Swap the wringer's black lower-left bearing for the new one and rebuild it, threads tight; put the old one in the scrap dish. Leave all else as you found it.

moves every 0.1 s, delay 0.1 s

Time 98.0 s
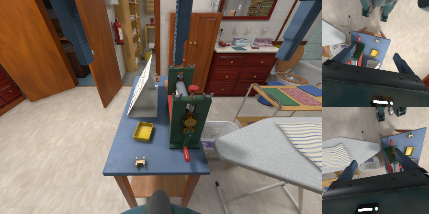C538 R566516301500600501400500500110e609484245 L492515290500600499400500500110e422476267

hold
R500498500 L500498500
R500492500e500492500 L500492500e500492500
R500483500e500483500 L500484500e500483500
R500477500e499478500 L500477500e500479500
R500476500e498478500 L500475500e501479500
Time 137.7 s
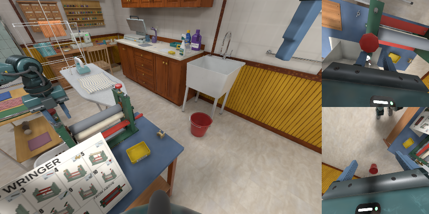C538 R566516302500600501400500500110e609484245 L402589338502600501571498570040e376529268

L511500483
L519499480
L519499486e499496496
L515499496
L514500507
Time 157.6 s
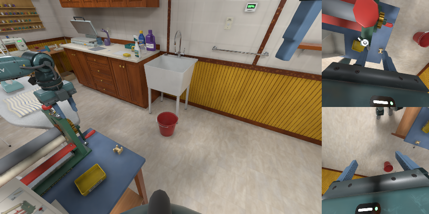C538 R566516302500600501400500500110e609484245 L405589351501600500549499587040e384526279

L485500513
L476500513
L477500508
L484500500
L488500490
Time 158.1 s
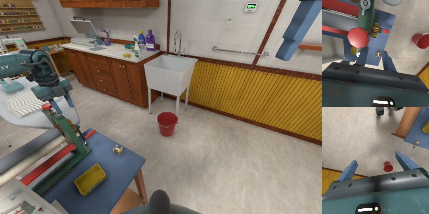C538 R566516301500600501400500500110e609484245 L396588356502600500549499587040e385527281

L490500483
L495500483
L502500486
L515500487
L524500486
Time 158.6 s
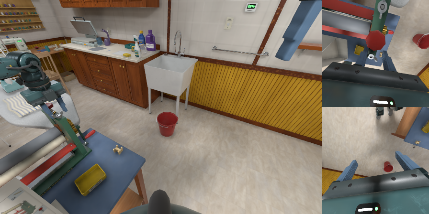C538 R566516302500600501400500500110e609484245 L396588348501600501549499587040e380527274

L523499492e500495498
L515499500
L512499511
L510500517
L505500517
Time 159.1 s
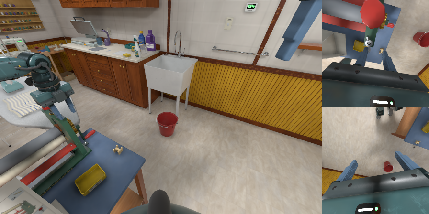C538 R566516302500600501400500500110e609484245 L405588350501600500549499587040e383526278

L498500514
L486500513
L476500513
L477500508
L484500500
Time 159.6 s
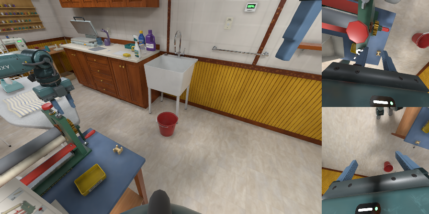C538 R566516301500600501400500500110e609484245 L398588356502600500549499587040e386527282

L488500490
L490500483
L495500483
L503500486
L515500487
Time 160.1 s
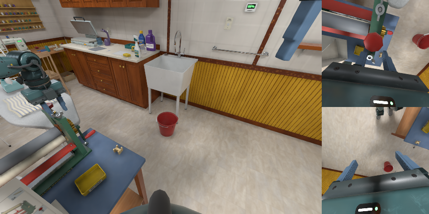C538 R566516302500600501400500500110e609484245 L395588349501600501549499587040e380527275

L522499487500500500492
L510499493
L493500500500500500485
L489501501
L494501499e499498498
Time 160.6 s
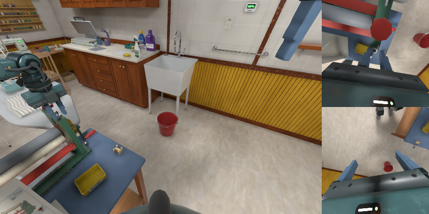C538 R566516302500600501400500500110e609484245 L397588346501600501549499587024e379527273

Le500497499
hold
hold
L500500500500500500487
hold
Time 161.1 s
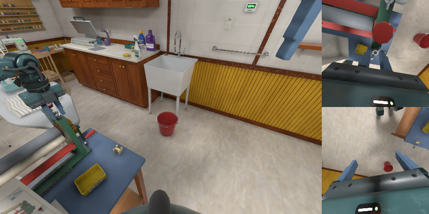C538 R566516301500600501400500500110e609484245 L396588346501600501549499587018e378526272

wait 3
L500500500500500500494
hold
hold
L501490500500501500500
L502482500500503500500
L509484499500507500500
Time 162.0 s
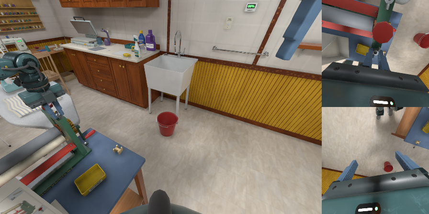C538 R566516302500600501400500500110e609484245 L397584345501600501551499586016e379525272

L518492497500512500500
L528507495499518500500
L536522494499523500500
L536534494500526500500
L532541495500528500500
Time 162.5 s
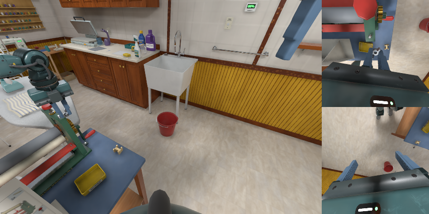C538 R566516302500600501400500500110e609484245 L411588343501600500575499566016e380527275

L527547495500529500500e508511515
L523549496500528500500
L519551496500528500500
L515551497500528500500
L512552498500528499500
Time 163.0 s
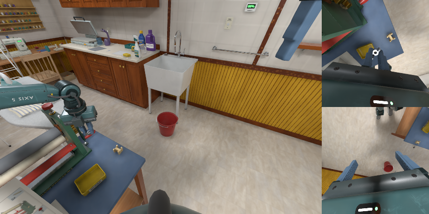C538 R566516302500600501400500500110e609484245 L424616341500600499599500517016e385536283

L510553499500528500500
L507553499501528500500e514522515
L505552499501528500500
L503548499500525500500
L501542499500520500500
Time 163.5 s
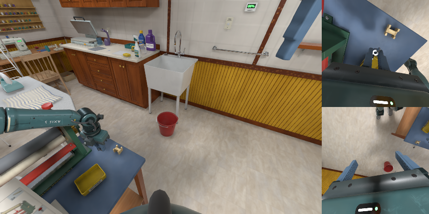C538 R566516301500600501400500500110e609484245 L429647340500600499592500460016e392549290

L500529500501511500500
L500518500501504500500
L500511500
L500509500
hold
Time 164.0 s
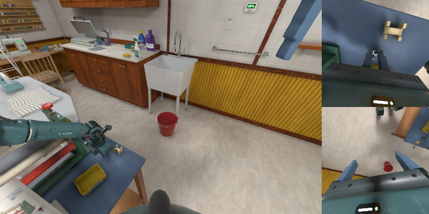C538 R566516302500600501400500500110e609484245 L429658340500600500587500451016e395555292

L500501500
hold
hold
L500500500499500500514
hold
L500500500500500500500
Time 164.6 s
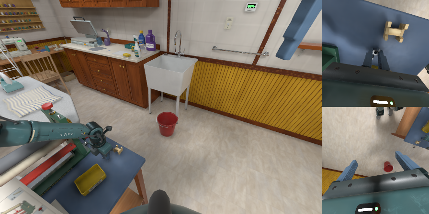C538 R566516302500600501400500500110e609484245 L429659340500600500587500451025e396556292

hold
L499494499
L500482500
L500469500500503500500
L500458501500508500500
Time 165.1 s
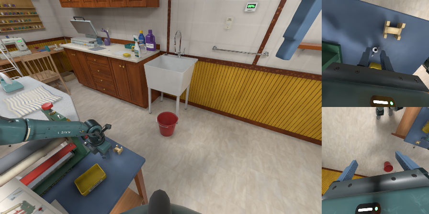C538 R566516302500600501400500500110e609484245 L429651340500600500586500449030e393551290

L498453501500510500500e487473491
L497449501500511500500e488473491
L496449502499512500500e489476489
L495449503499512500500e491478490
L492449503499512500497e490479487
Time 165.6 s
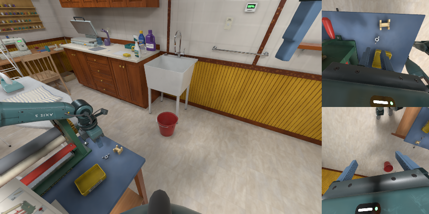C538 R566517302500600501400500500110e609485245 L427623341500600500573500432030e386538285

L490450503499511500497e492480488
L488451504500511500500
L485451506500512500500
L481453507499512500500
L477455508499511500500
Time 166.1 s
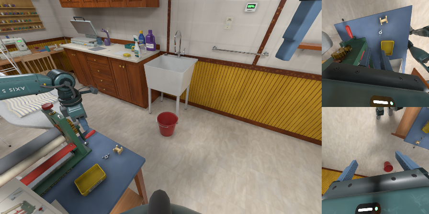C538 R566516302500600501400500500110e609484245 L419596343500600500555500417027e382528278

L473457509500511500500
L469460510500512500500
L464465512499512501500
L460472514499512501500
L457479515500512500500
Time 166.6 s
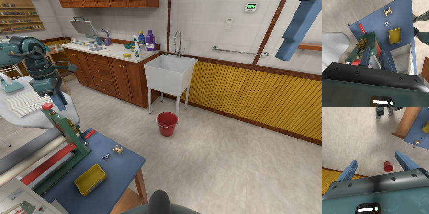C538 R566516302500600501400500500110e609484245 L400575350500600500535500406027e382524277

L454487515500512500500e507496508
L452495516500512501500
L453503516500512501500
L462510513500510501500
L476512508500507501500
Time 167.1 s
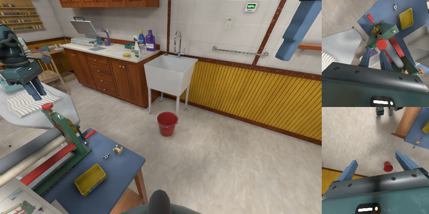C538 R566516302500600501400500500110e609484245 L376573358501600500514500401027e388525284

L487511504500504501500
L493508503500502501500
L496505502
hold
L500500500500501500500
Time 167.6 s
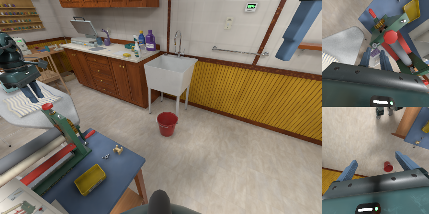C538 R566516302500600501400500500110e609484245 L372577359500600500510500401027e390527286

hold
L500500500
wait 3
L501509501
L501518502501500499500
L500521502
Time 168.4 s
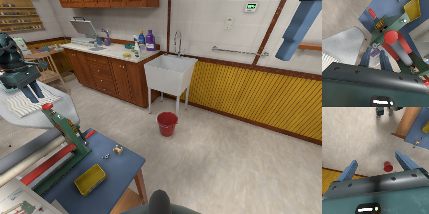C538 R566516302500600501400500500110e609484245 L372579360501600500509500400027e389529287

L500520501
L500518500
L500516500500496500500
L500509500500477500500
L500503500500458500500
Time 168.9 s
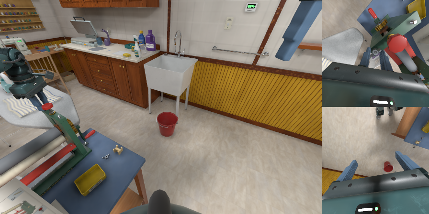C538 R566516302500600501400500500110e609484245 L372590360501600500525500403027e388533286

L501500500501450500500
L501500501500447500497
L500500501500448500496e502497501
L500500501500450500500
L500500500500453500503
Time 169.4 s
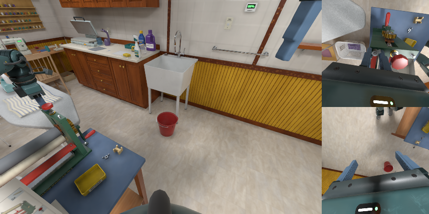C538 R566516302500600501400500500110e609484245 L372590360501600500594499465023e389532287

L500500500500458500500
L500500500500461500500
L500500500500462500500
L500500500500459500500
L500500500500454500500
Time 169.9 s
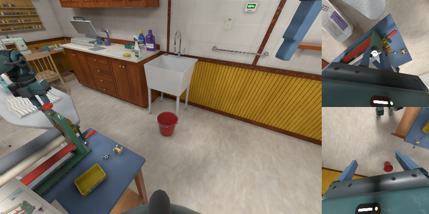C538 R566516302500600501400500500110e609484245 L372590360502600501594498534026e389532287

L500500500500451500500e501495498
L499500499500454500514
L493500500500471500500
L485500500
L484500499
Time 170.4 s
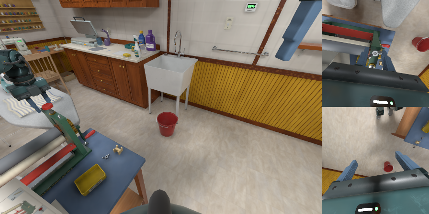C538 R566516302500600501400500500110e609484245 L370590360502600501549498587040e390532288

L487500496
L488500490
L489500483
L494500483
L502500486
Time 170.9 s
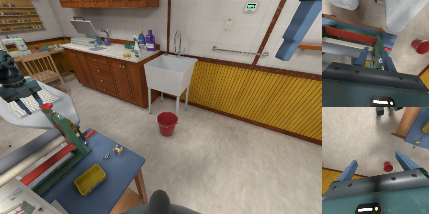C538 R566517302500600501400500500110e609484245 L363590355502600501549498587040e385531282

L515500487
L525500486
L522500491
L515499500
L512500511
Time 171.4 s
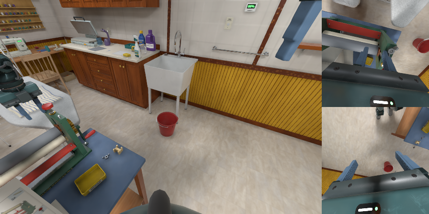C538 R566516302500600501400500500110e609485245 L372589349501600501549498587040e379529274

L511500518
L506500517
L498499514
L485499513
L476500514
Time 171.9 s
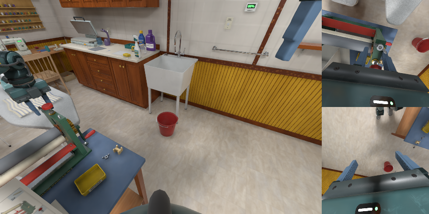C538 R566516302500600501400500500110e609484245 L374589357502600501549499587040e386530284

L478500508
L485500499
L487500490
L488500483
L494500483
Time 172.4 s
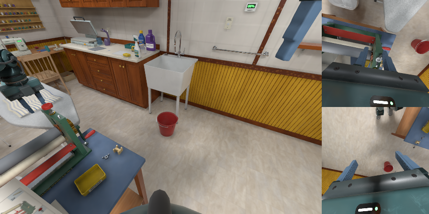C538 R566516302500600501400500500110e609484245 L364589356502600501550498587040e386532284

L502501486
L515500487
L524500486e486492478
L518500490
hold
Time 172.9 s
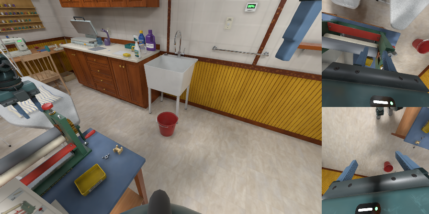C538 R566516302500600501400500500110e609484245 L370589349501600501549498587040e379529274

L500500500
hold
hold
hold
L505500501
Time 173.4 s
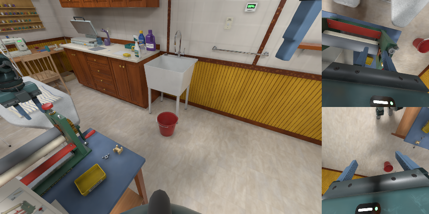C538 R566516302500600501400500500110e609484245 L371589349502600501549498587040e379529274

L510500504
L512499511
L511499517
L506499517
L498500514
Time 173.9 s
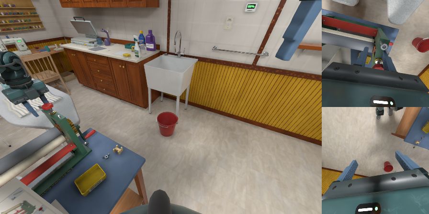C538 R566516301500600501400500500110e609484245 L375589355502600501549499587040e383529280

L485500513
L475500514
L478500508
L485500499
L487499490
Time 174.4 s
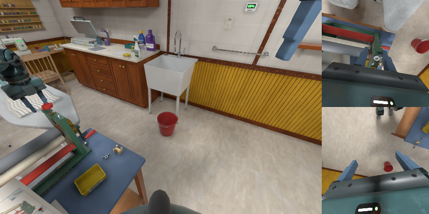C538 R566516301500600501400500500110e609484245 L365589359502600501550498587040e390532288

L489500483
L494500483
L502500486
L515500487
L525500486
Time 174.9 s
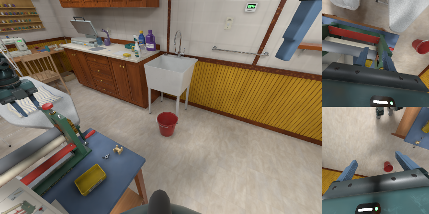C538 R566516302500600501400500500110e609484245 L366589351501600501549498587040e381530277

L522500491
L515499500
L512500511
L511500517
L506500517
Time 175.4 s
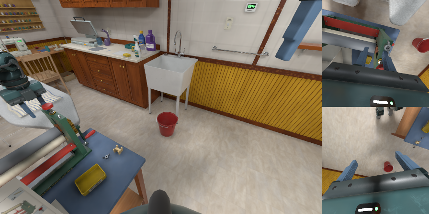C538 R566516302500600501400500500110e609484245 L375589354502600501549499587040e382529278

L498499514
L485499514
L475500514
L478500508
L485500499
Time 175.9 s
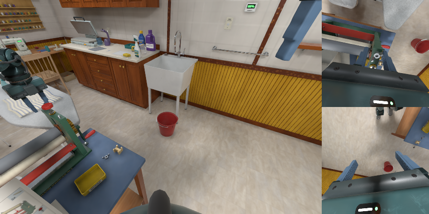C538 R566516301500600501400500500110e609484244 L367589360502600501550498587040e390532288

L487499490
L488500483
L494500483
L502501486e486492482
L515500486
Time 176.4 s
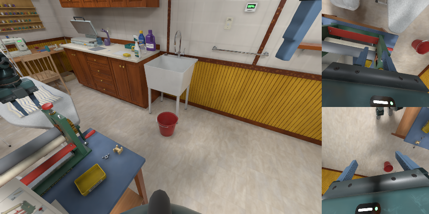C538 R566516302500600501400500500110e609484245 L364589353502600501549498587040e383530280

L525500486
L523499491
L515499500
L512500511
L511500518
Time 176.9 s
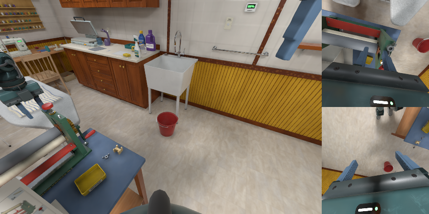C538 R566516302500600501400500500110e609484245 L374588351501600501549498587040e381528276

L505499517
L497499513
L485500513
L478500514500500500492
L491500508
